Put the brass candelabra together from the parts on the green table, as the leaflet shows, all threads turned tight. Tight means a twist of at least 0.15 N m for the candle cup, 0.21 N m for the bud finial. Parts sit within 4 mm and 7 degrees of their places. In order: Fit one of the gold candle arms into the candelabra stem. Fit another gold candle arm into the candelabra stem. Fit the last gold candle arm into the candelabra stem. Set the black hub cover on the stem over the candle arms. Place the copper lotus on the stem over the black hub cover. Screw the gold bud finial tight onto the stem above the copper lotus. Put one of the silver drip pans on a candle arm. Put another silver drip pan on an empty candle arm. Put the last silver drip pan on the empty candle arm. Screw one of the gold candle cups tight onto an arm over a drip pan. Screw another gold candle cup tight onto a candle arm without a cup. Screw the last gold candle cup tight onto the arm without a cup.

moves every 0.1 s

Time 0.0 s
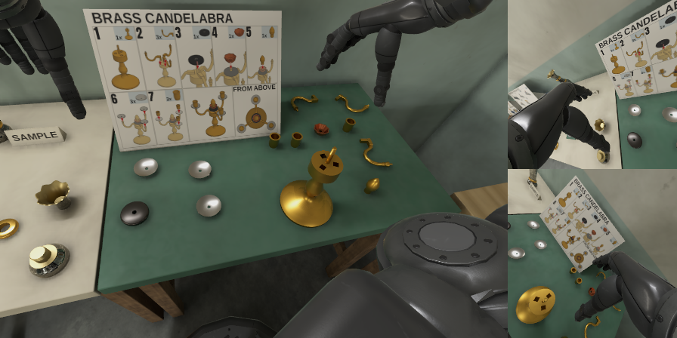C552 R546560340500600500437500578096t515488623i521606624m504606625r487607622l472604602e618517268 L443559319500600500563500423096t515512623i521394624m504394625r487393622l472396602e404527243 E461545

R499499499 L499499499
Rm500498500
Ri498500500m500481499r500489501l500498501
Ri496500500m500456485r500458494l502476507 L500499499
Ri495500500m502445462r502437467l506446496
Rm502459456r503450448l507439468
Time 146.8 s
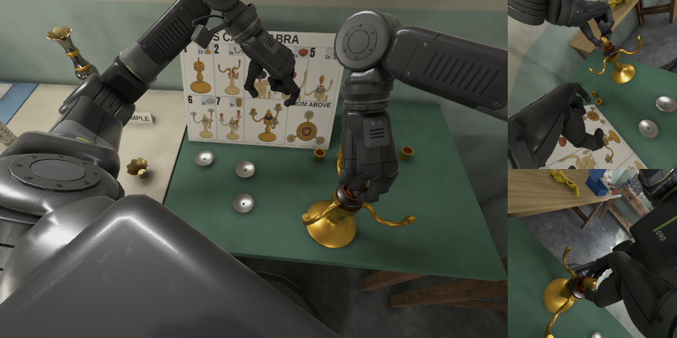C559 R544602300500600500509500400021t514529624i524565625m506565625r490540563l479540557e589547270 L507602351500600499408500540040t515491616i515416617m506456574r490460566l479461559e426588331 E535557

R501499499501554500500r500500497l500500498
R501499498500559500500i499494499m500496499l500500498e532504478
R501499498500561501500t502510497r500500497l500500498
R501499498500561501500t502512497i499493498m500495498l500501498e538500467
R501499498500560501500t503513497r500501497l500501498
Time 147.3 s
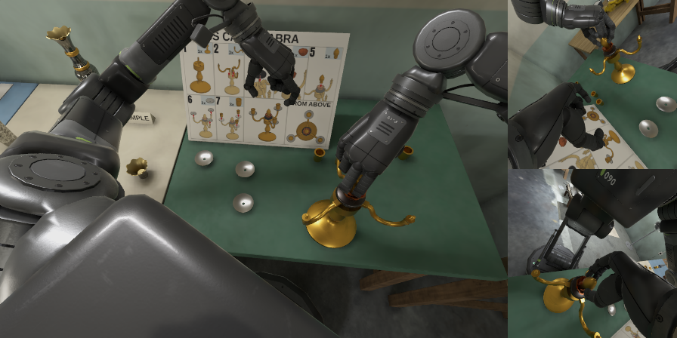C559 R544602300500600500422500437020t514529624i524565625m506564625r490540559l479540553e604548259 L507601351500600499408500540040t515491616i515416617m506456574r490460566l479461559e426588331 E535557

R501499498500560500500l500501498e536490458
R501499498500561500500r500501498l500501498
R501499498501561500500e527478457
R500499497501558501500
R500499497501550501500r499501499e509465472
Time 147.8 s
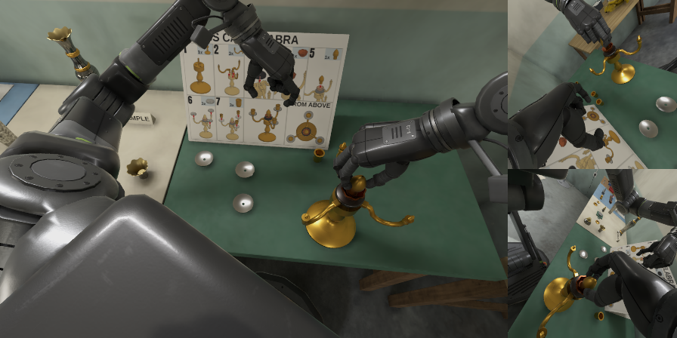C559 R544603300501600500402501522020t514530624i524565625m506565625r490541557l478541551e618541240 L506602351500600499408500540040t515491616i515416617m506456574r490460566l479461559e425588332 E535557

R500499498501542501500
R500499498501537500500e489450490
R500499498501533500500
R500499497500530500500e482459499
R499499497499528501500t502508498i498494499m500496499r500501499e492485501
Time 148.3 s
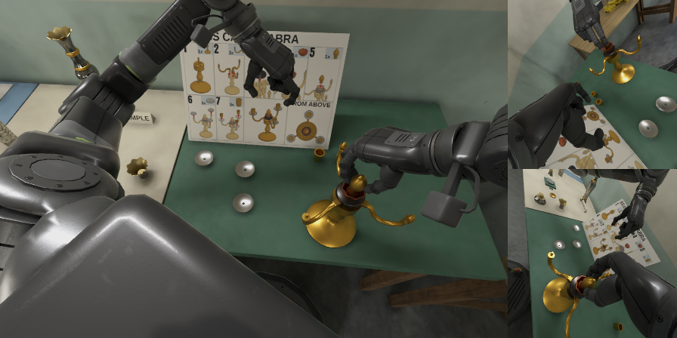C559 R544602300501600500436500577020t514530624i524565625m506565625r490542556l478542551e613520235 L506602351500600499408500539040t515491616i515416617m506456574r490460566l479461559e426588332 E535557

R499500497500529501500e503508502
R499500497500535500500t503510497i499493498e511531507
R500500498500545500500t504511497m500494498e506535517
R500499498500553500500t504512497i499492498
R499499498500558500500
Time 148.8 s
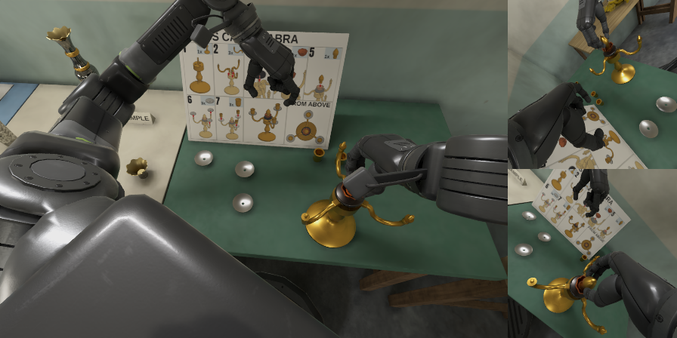C559 R544602300500600500500500600020t515530624i525565626m507565625r490543556l478542551e614529241 L506601351500600499408500540040t515491616i515416617m506456574r490460566l479461559e425588332 E535557

R498499499500560500500
R499499499500561500500e457498548
R499499499500561500500e453495544
R499499499500561499500e453496539
R499499499499562499500
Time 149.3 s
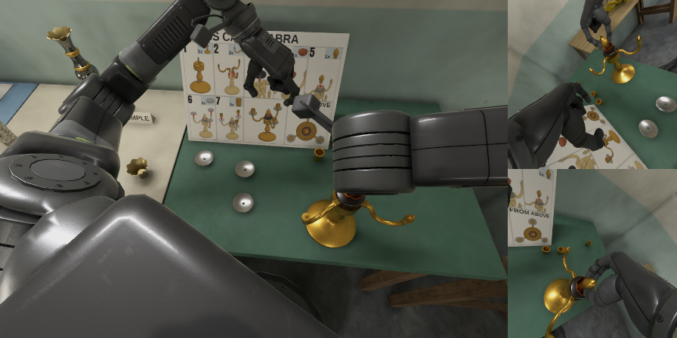C559 R544602300499600501578500562020t514529624i524564626m507564625r490543556l478542551e595528261 L506601351500600499408500540040t515491616i515416617m506456574r490460566l479461559e426588332 E535557

R499499499499562500500e470521528
R499499499499556500500t502507498i499496499m500497499e481535523
R500499499499545500500t500501500i500499500m500499500
R500499499499530500500t500499500i500501500m500501500
R500499498499516500500t501499500i500502500m500501500
